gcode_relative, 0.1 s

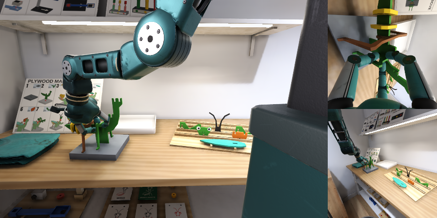R 465 316 871, 68 -22 -70, 47 -60 64, 19, tips 0 -18 152, 16 9 153, -15 9 152. Base. Camera -142 180 1073, 95 -18 -24, -19 -98 0

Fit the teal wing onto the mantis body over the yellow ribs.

G91 G1 X-6.7 Y1.5 Z5.0 A0.0 B0.0 C0.0 S18.3
